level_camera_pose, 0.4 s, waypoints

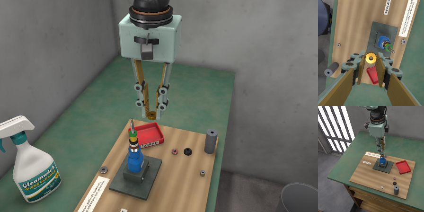R -20 428 531, -1 100 0, -97 -1 23, 24. Camera 727, 0 62 78, 100 0 0
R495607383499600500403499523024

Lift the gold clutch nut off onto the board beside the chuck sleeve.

R513625385500600500436500577000
